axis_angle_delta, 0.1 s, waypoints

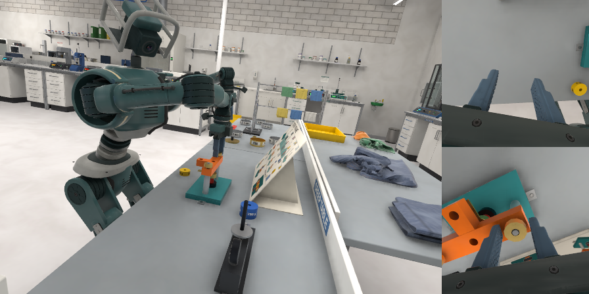R 364 64 136, 1 0 -100, 19 98 0, 39. L 336 329 234, 16 -5 -99, -25 -97 0, 48. Base. Camera 571 -902 448, -19 94 -28, 97 23 11

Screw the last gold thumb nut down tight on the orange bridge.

right position: 0.0 0.0 0.0; rotation: -0.01 0.01 1.00 22.1; gripper: 2.2
left position: 0.0 0.0 0.0; rotation: -0.24 -0.97 0.08 0.7
base: 0.0 0.0 0.0
